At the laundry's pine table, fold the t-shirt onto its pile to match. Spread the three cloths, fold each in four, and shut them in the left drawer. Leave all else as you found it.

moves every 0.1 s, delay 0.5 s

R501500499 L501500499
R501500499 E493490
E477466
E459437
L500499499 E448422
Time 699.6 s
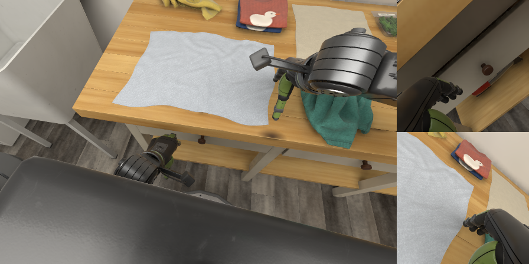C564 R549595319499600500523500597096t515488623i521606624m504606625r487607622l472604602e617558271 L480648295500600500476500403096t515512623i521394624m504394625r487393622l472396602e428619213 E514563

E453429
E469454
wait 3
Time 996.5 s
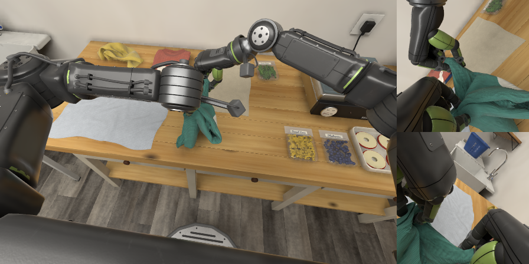C557 R502603356480598506406479526002t514525623i519539621m506545563r490543556l478542551e588562294 L493604329480598505478500402000t516449622i515431625m507455563r490457556l478459551e421564313 E508556

hold
hold
R503498497500502500500 L501498498500501500500
R506496496500504500500 L502496498500504500500
R511493495501507501500 L505494497500507500500
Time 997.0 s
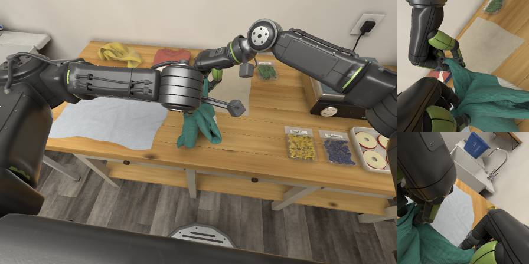C557 R502603356480598506406479526002t514525623i519539621m506545563r490543556l478542551e588562294 L493604329480598505478500402000t516449622i515431625m507455563r490457556l478459551e421564313 E508556

R515491495501509501500 L506492497500508500500
R519489494501511500500 L508490498500510500500
R520488493501513500500 L509489498500512500500
R521489492501514501500 L510489498500512500500
R521490492500513501500e516490489 L510490498500512500500
R521491492500513501500e515489489 L511491499500512500500
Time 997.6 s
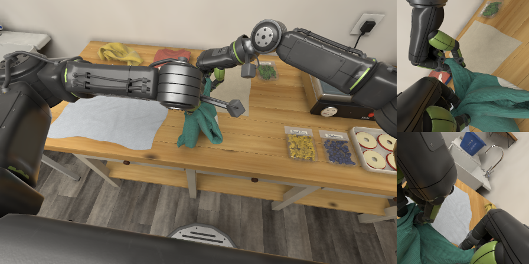C557 R505601355479598508408478533002t514525623i519539621m506545563r490543556l478542551e594560291 L494602329480598506472500404000t517449622i515431625m507455563r490457556l478459551e421562313 E508556

R520492492501513501500 L510493499500512499500
R521494492501513501500 L511494499500513499500
R521494492501513501500 L511494499500513500500
R521497492500513501500 L512497499500512500500
R521499491500514501500 L512499499500512500500t503468478
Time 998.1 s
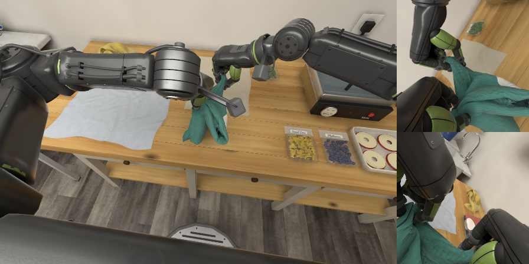C557 R515596353480597513418476551002t514525623i519539621m506545563r490543556l478542551e604554285 L499597329481598510453500412000t517448622i515431625m507455563r490457556l478459551e420560313 E508556

R520500491500513500500 L512500499500513500500
R520500491500513500500 L512501499501513500500e502501500
R520500490500513500500 L513501500501513500500e503500501
R520500490500513500500 L514501500501513500500
R520502489499513499500 L514501499501513500500
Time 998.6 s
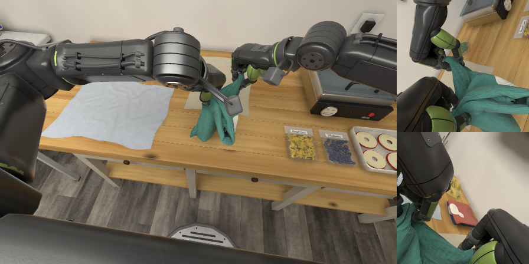C557 R526593350482596519433474569002t514525623i519539621m506545563r490543556l478542551e613550277 L505594330484598514434500425000t518448621i515431625m507455563r490457556l478459551e420558313 E508556

R520498489500513499500i507470476 L514499500501513500500
R520500488500512500500 L514501501501513500500
R520501488500512500500 L515501501501513500500
R520500487500513500500t507542481i507470475 L516501500501513500500
R519500487500513500500e504500493 L516501501501513500500
